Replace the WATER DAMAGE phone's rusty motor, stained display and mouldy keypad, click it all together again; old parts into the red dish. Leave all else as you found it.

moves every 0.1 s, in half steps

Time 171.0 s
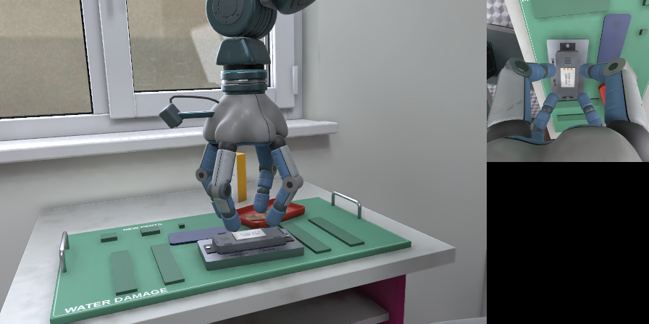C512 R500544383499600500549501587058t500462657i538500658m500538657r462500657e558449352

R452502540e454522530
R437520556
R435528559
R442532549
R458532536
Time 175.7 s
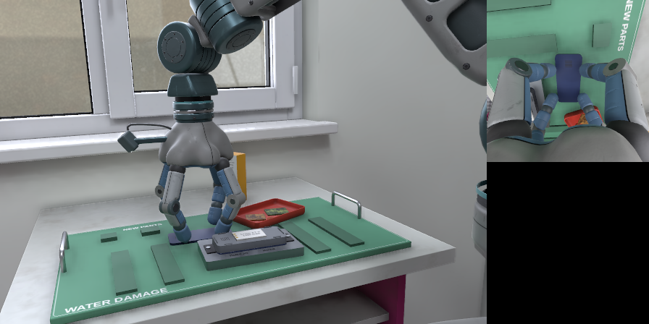C512 R482554399500600500549501587058t500461657i538500658m500538657r462500657e537459364

R499488502
hold
hold
hold
R500506500
R502512501
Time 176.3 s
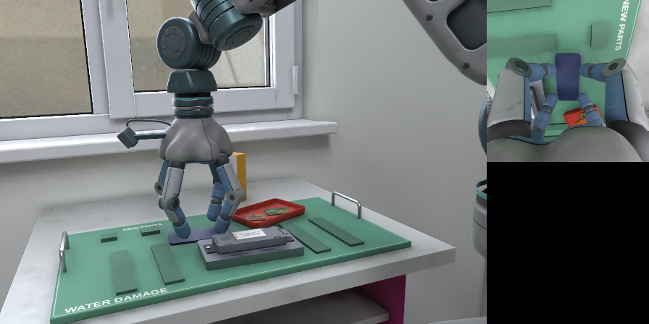C512 R481554399500600500549501587058t500461657i538500658m500538657r462500657e538459364

R502512501
R500508500
hold
hold
Rt500504500i495500500m500495500r505500500
hold
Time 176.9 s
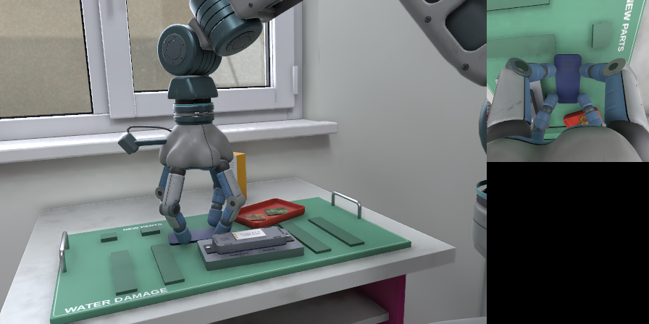C512 R482555399499600500549501587057t500462657i538500658m500538657r462500657e537459365

Rt500504500i495500500m500495500r505500500
Rt500504500i495500500m500495500r505500500
Rt500501500i498500499m500498499r502500499
Ri496500499m500497499r504500499
Rt500501499
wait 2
R500490500
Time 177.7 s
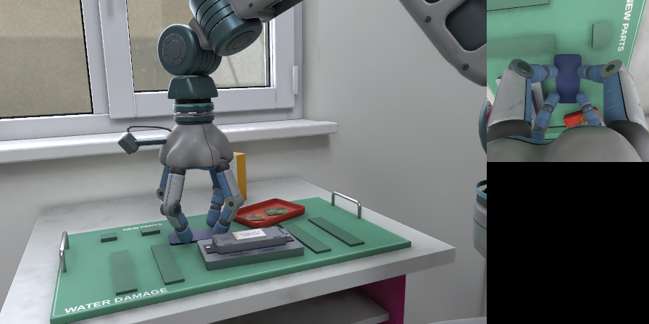C512 R482555399500600500549501587051t500465657i534500658m500535658r465500658e537459365

R500478500
R500468500
R503464497
R523468482
R544472462
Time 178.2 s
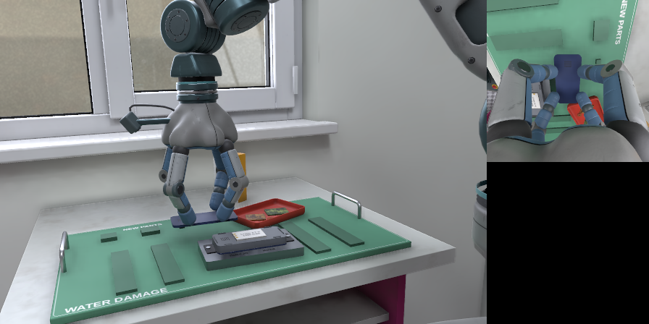C512 R485547396499600500549500587051t500465657i534500658m500535658r465500658e541456362

R561478448
R568486442
R561496450
R547504461
R527512477
